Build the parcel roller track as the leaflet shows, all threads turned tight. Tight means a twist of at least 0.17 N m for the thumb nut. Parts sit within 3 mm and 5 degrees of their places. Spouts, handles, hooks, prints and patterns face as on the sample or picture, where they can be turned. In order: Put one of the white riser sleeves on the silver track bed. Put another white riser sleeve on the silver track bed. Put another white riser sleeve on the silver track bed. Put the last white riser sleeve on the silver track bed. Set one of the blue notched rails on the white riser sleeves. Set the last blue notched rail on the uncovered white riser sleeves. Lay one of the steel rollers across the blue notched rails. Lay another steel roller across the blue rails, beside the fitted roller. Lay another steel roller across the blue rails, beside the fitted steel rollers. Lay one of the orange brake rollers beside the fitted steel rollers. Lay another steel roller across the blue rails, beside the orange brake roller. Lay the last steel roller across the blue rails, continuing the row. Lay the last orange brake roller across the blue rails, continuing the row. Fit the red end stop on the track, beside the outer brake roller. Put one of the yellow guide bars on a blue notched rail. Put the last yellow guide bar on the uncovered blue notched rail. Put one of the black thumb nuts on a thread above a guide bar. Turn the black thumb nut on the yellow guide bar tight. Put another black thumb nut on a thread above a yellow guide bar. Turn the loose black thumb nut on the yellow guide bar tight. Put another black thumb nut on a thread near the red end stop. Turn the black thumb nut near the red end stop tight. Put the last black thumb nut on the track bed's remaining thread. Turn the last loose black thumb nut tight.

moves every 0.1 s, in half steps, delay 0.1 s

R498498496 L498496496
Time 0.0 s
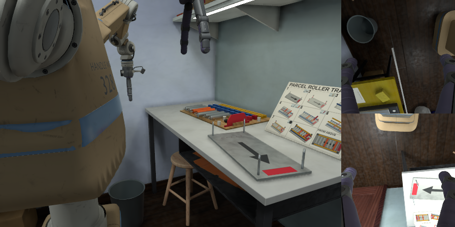C514 R512493382500600500478500598126t500426646i500574647e489425324 L446546544500600500522500402126t500575646i500426647e455451491

hold
R498496496e491510509 Le496508500
Re485518509 L500494498e496512498
Re479526510 Le493516495
Re477530512 L498494496e493518495
Re475536514 Le493522493
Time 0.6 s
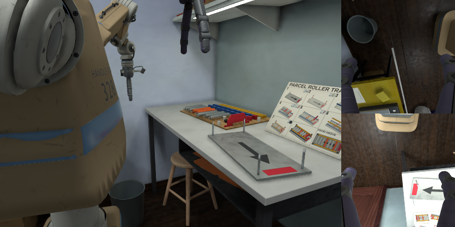C514 R512493382500600500478500598126t500426646i500574647e486428325 L446546544500600500522500402126t500575646i500426647e455453490

Re475538516 Le491522493
Re477538516 Le490522495
R498498496e481534514 L500498498e492520497
R498500496e487530513 Le492518497
R498500496e491522511
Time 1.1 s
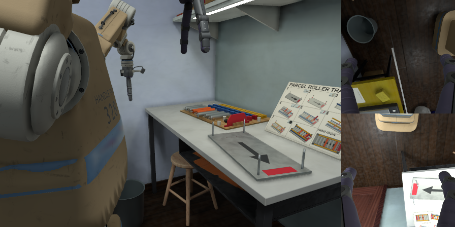C514 R512493382500600500478500598126t500426646i500574647e481437327 L446546544500600500522500402126t500575646i500426647e453458487

Re497514508 L498498496
L498498496
hold
hold
R499506486 L503496490500488500500
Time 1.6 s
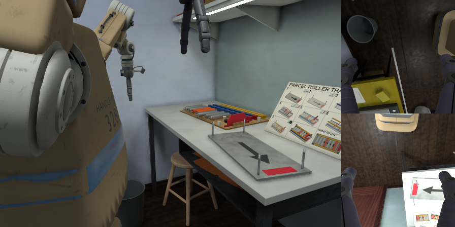C514 R512493382500600500478500598126t500426646i500574647e479439327 L446546544500600500522500402126t500575646i500426647e452459486

R502514474 L510492481500472500500
R506524457 L517488470502456500500
R509534441 L523486462500444500500
R512544427 L526484457500438500500
R511550419 L526484457500434500500
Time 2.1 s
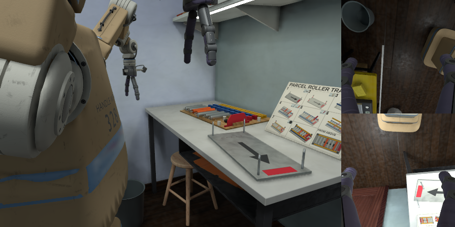C514 R514500372500600500478500598126t500426646i500574647e485436318 L451544537500600500555500417126t500575646i500426647e456455481

R512554413 L526486457500434500500
R512556411 L526486459500434498500
R512556411e539510422 L526484459500434498500
R512556413e530514427 L524484460500434500500e499474468
R512556411500500500500e536524427 L526484457500434500500e497476466
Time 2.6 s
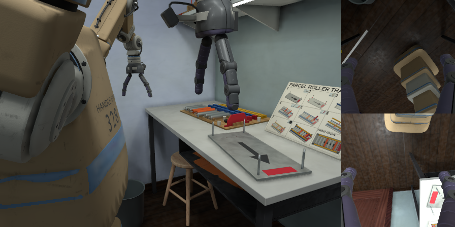C514 R518516349500600500478500598126t500426646i500574647e499437295 L458541527500600500594500465126t500575646i500426647e459447472

R514556410e540534426 L526486457500434500500
R514556410 L526486457500432500500
R514556410 L526484457498432500500e511486469
R512556411 L526484457498434500500e523490468
R512554415e522548432 L526486459500434500500e521492466
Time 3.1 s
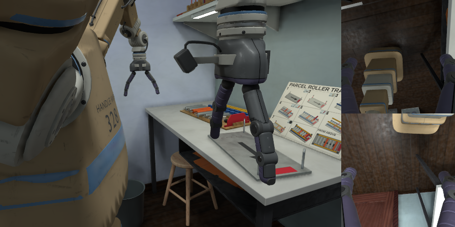C514 R522531326500600501478499598126t500426646i500574647e507445274 L466537516500600500596500526126t500575646i500426647e459441462

R511548423e521550438 L526486459500432498500e519494464
R510538435 L528484457500432498500e517492462
R506526455 L526484459500434500500e517494464
R501516472 L524486460500434500500e517496464
R501506484 L525486462498432498500e521500464
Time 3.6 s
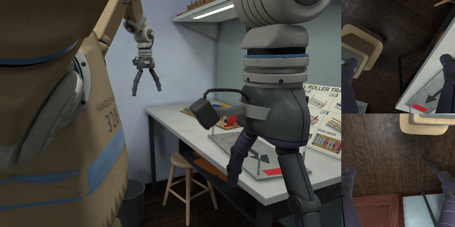C514 R525543309500600500478500598126t500426646i500574647e510456259 L473534505500600501563499578126t500575646i500426647e464439452

R499500494 L526486459498432498500e517500464
L526486459500432500500e517500464
L526486459500432500500e513498465
L526486459498434498500e513502467
L525486462498434498500
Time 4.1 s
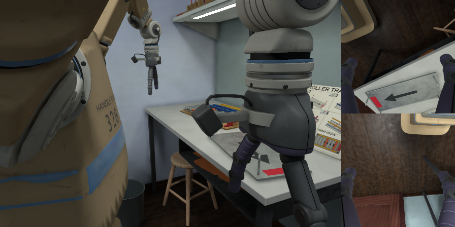C514 R526543308500600500478500598126t500426646i500574647e510457257 L481531495500600501505499600126t500575646i500426647e469438441

L525486462498434500500
L523486464500438500500e507500469
L518490472500452498500e510504475
L512492481500468498500
L505494490498482500500
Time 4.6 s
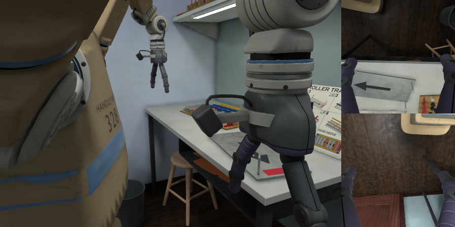C514 R526543308500600500478500598126t500426646i500574647e510457257 L488528486500600501454499589126t500575646i500426647e470439432

L500496496498492500500
hold
hold
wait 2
L496496500
R496496500
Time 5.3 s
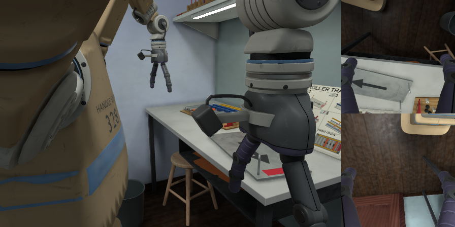C514 R526543308500600500478500598126t500426646i500574647e510457257 L488528485500600500449500586126t500575646i500426647e470438431

hold
L496498500
hold
hold
B500501500
B502506499
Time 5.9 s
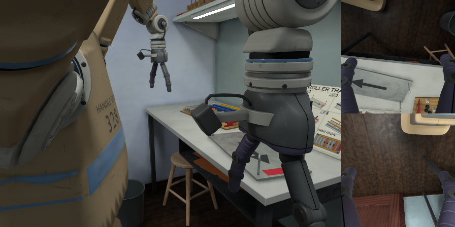C514 R526543308500600500478500598126t500426646i500574647e510457257 L488528485500600500449500586126t500575646i500426647e470438431

B504512498
B507519497
B509525496
B511531495
B513536494
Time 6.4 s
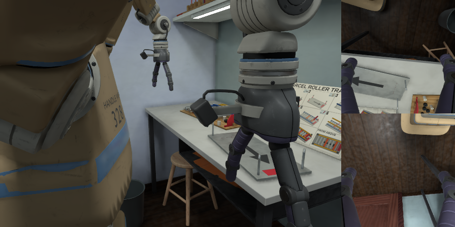C514 R526543317500600500479500598126t500426646i500574647e510456265 L491528494500600500450500587126t500575646i500426647e471438439

B515541493
B517547492
B518551492
B519555491
B521559490
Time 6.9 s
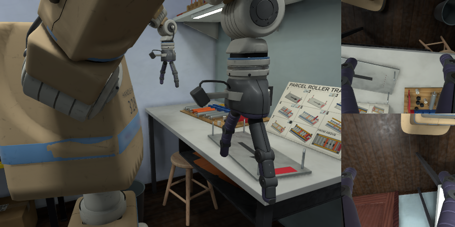C514 R528543341500600500482500598126t500426646i500574647e510457288 L498528519500600500453500588126t500575646i500426647e477438463

B522562490
L498498500 B523565490
B524566489
B525569489
B524568489
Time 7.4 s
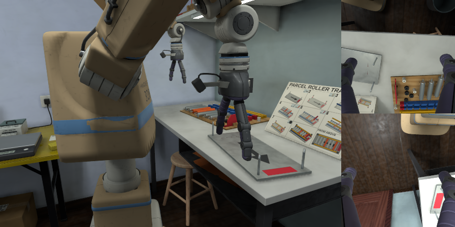C514 R532543374500600500486500599126t500426646i500574647e512457321 L509528553500600500456500590126t500575646i500426647e485438497

B524569489
B525569488
B524567489
R498498498 B524567489
B523563490
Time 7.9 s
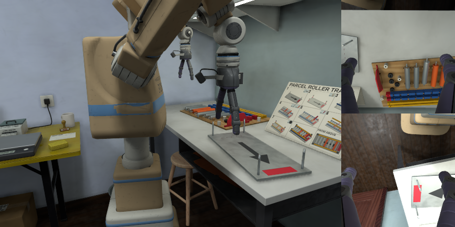C514 R538543409500600500490500600126t500426646i500574647e515457357 L522528589500600500460500592126t500575646i500426647e496438534

B522560490
B520556491
B519553491
B517549492
B516545493
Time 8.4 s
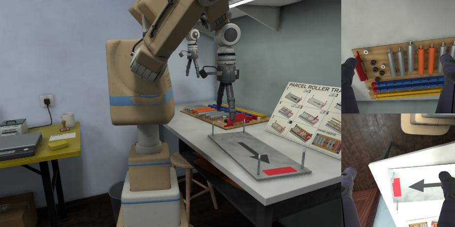C514 R544543438500600500494500600126t500426646i500574647e520457388 L534528619500600500463500593126t500575646i500426647e507438566

B514539494
B512533494
B509528495
B507522496
B505515498
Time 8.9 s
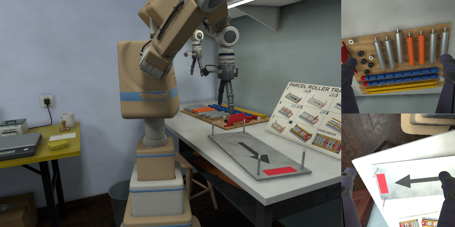C514 R548543456500600500496500600126t500426646i500574647e523457408 L542528637500600500465500594126t500575646i500426647e514438585

B503508499
hold
hold
hold
hold
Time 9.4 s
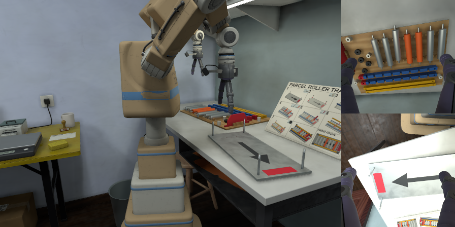C514 R548543459500600500496500600126t500426646i500574647e523457412 L543528639500600500466500594126t500575646i500426647e516438590

hold
L506506497500504500500t500491500i500510500
L513514489500508500500t500488500i500512500
L524526482500512500500t500489500i500511500
L534538475500516500500t500492500i500511500
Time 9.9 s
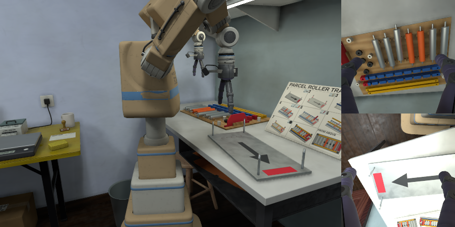C514 R548543459500600500496500600126t500426646i500574647e524457412 L546530638500600500469500595112t500565646i500436647e517439589

L545550468500522498500t500493500i500511500
L555558463500526498500i500511500
L559564461500528500500t500494500i500511500
L559566459500528500500t500494500i500511500
L559564459500530498500t500493500i500511500
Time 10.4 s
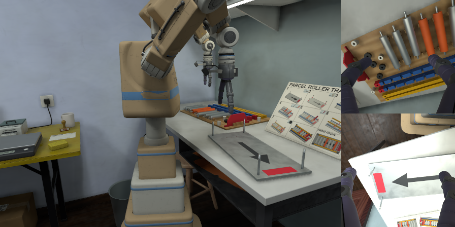C514 R548543459500600500496500600126t500426646i500574647e523457412 L560546628499600500492500600087t500555646i500451647e528447588

L559564459500530498500t500492500i500511500
L561566458500528498500t500492500i500512500
L561568460500528498500t500492500i500512500
L555570463500526498500t500492500i500512500e543566492
L547572468500524498500t500492500i500507500e539568492
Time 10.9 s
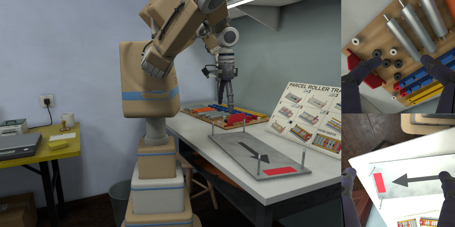C514 R548543459500600500496500600126t500426646i500574647e523457412 L577565617499600500519500598058t500543646i500468647e541461585

L534566477500518496500t500489500i500506500e534562495
L521558486500510496500t500488500i500504500e528558494
L508542495500504498500t500488500e518544496
L500528500t500492498i500514496
L498512500t500496500i500501500
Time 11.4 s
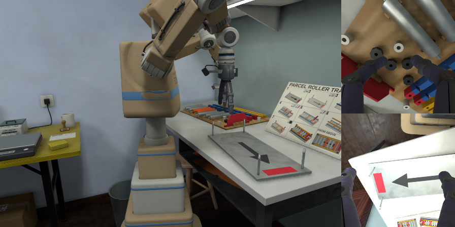C514 R548543459500600500496500600126t500426646i500574647e523457412 L584580612500600500530500595034t500526646i500476647e549476583

hold
L498500502
hold
Li500499500
L498496500
hold
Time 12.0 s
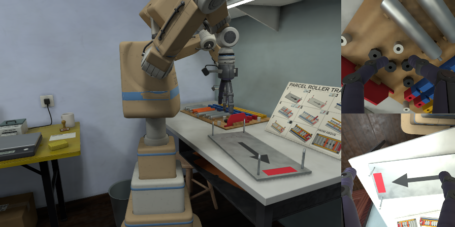C514 R548543459500600500496500600126t500426646i500574647e523457412 L584582612500600500530500596031t500524646i500477647e549478583

hold
L498508500
L498520502
L496534502
L496544502
L498546502e514550501
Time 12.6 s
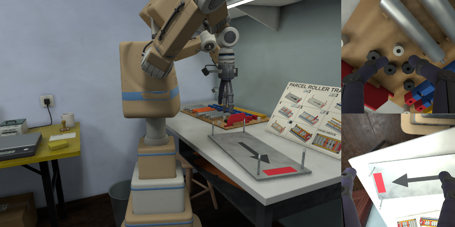C514 R548543459500600500496500600126t500426646i500574647e523457412 L584586612500600500530500596031t500524646i500477647e550481584

L498538502
L498530500
L498520500t500494500i500505500
L496514500
L496508500t500494500i500505500
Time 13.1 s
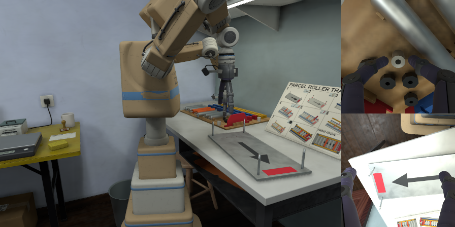C514 R548543459500600500496500600126t500426646i500574647e523457412 L584596613500600500530500596029t500523647i500478647e553490584

Lt500494500i500506500
Lt500494500i500505500
Lt500498499i500502499
Lt500496498i500507497
Lt500493496i500512495
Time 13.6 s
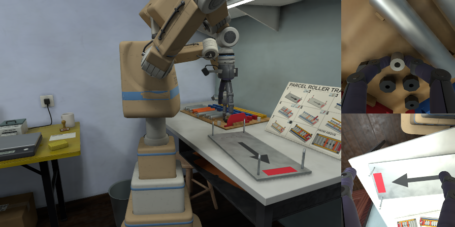C514 R548543459500600500496500600126t500426646i500574647e523457412 L584597613500600500530500596017t500516647i500482647e553490584

Lt500491496i500514494
Li500513495
Li500513495e501496512
Le500486518
L498494500
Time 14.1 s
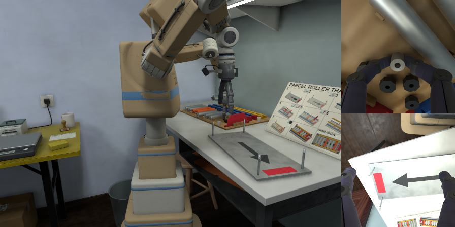C514 R548543459500600500496500600126t500426646i500574647e523457412 L584598613500600500530500596015t500515646i500484646e553490584

L498484500
L498468500
L498450500
L496432502
L490416503
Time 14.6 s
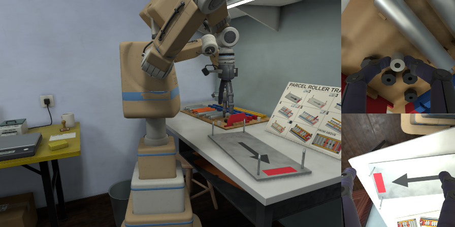C514 R548543459500600500496500600126t500426646i500574647e523457412 L584591613500600500529500596015t500515646i500484646e551484585

L480408504
L461420508
L443436511e471442493
L421456517e468440503
L409476520e471450509
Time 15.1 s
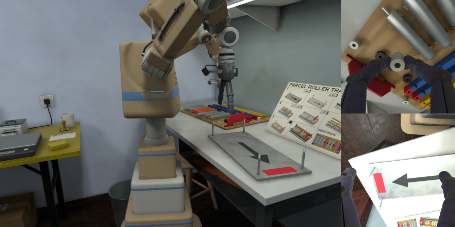C514 R548543458500600500496500600126t500426646i500574647e523457412 L577571614501600500529499596015t500515646i500484646e544468581

L413490520e478468506
L427496517
L449500513
L467500509
L480498504
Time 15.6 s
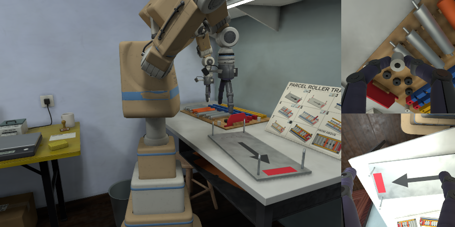C514 R548543459500600500496500600126t500426646i500574647e523457412 L557568618501600500530500596015t500515646i500484646e539459581

hold
hold
hold
hold
Le495490514
Le490480527
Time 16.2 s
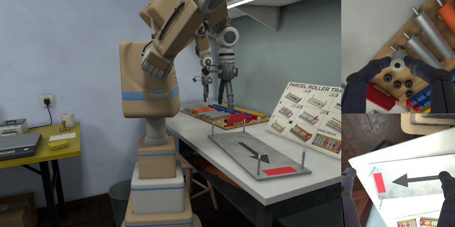C514 R548543459500600500496500600126t500426646i500574647e523457412 L555568619500600500530500596015t500515646i500484646e538459581

Le490482525
hold
hold
hold
B501499494
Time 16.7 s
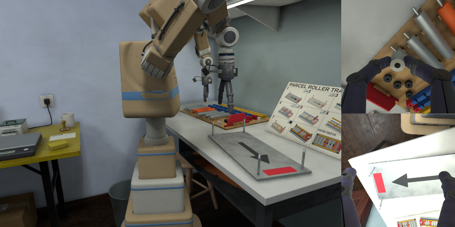C514 R548543459500600500496500600126t500426646i500574647e523457412 L555568619500600500530500596015t500515646i500484646e536455586

B501495479
B502491461
B503488447
B504486440
B503485439
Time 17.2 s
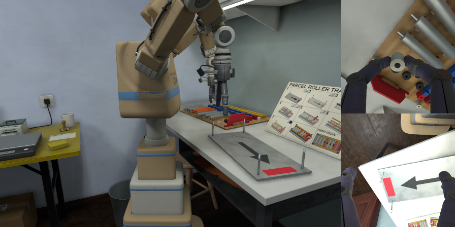C514 R542543449500600500506500600126t500426646i500574647e513457405 L565568607500600500539500592015t500515646i500484646e543455576

L498498500 B503487446
B503490456
B502494474
B501497487
B502496484
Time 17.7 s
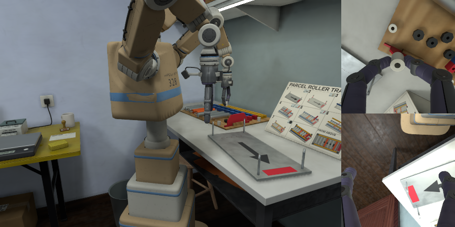C514 R529543432500600500524500597126t500426646i500574647e492457394 L579568584500600501555500584015t500515646i500484646e553456558

B504493468
B505490451
B506488442
B507487439
B507488445
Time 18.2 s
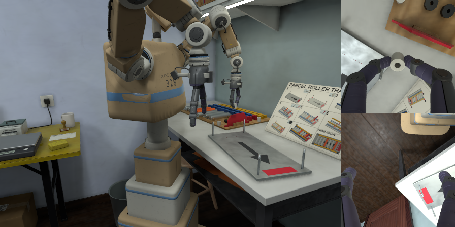C514 R518543422500600500537500593126t500426646i500574647e476457389 L589568566500600500566500575015t500515646i500484646e559456543

B505490455
B503494471
hold
hold
hold
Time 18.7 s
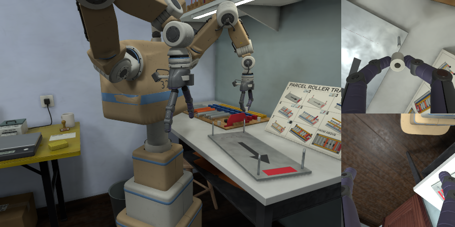C514 R506543412500600500550500587126t500426646i500574647e460456386 L596568545500600500576500565015t500515646i500484646e563455527

hold
hold
hold
hold
L498510504
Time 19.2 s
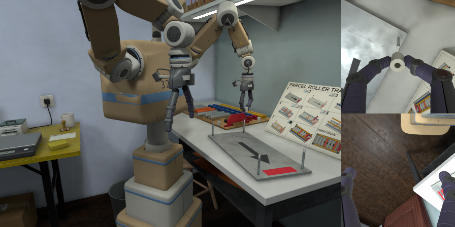C514 R506543413500600500549500587126t500426646i500574647e460457386 L596568545500600500575500566015t500515646i500484646e563455527

L497522506
L497532508498500502500e525530492
L497534508e527540486
L497530506
L496522502
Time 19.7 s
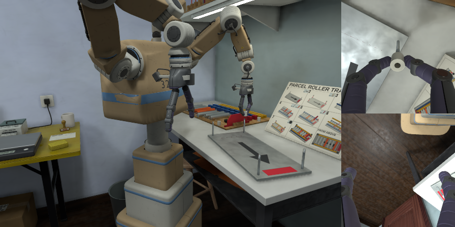C514 R506543413500600500549500587126t500426646i500574647e460456386 L596574547499600500575501566015t500515646i500484646e567461525

L498518502
L498516502
L498522500
L498530500
L498544502e519548484
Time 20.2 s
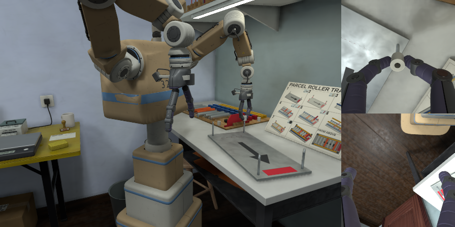C514 R506543413500600500549500587126t500426646i500574647e460456386 L595581547499600500575501566015t500515646i500484646e571466524

L498552502e520560482
L498552502
L498544502
L498530502
L498518502t500494498i500510497
